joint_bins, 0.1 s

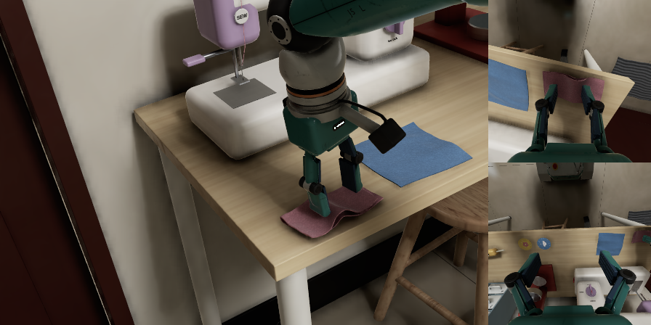R joints -30 51 54 -17 86 33, 550 24 989, 0 0 -100, 0 100 0, 96. L joints 18 56 55 -13 65 -4, 613 367 786, 1 -12 -99, -16 98 -12, 43. Torso joints 471. Camera 134 689 1214, 77 -33 -54, -47 -87 -13

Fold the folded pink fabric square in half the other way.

128 128 128 128 128 128 255 126 126 134 120 124 135 82 128
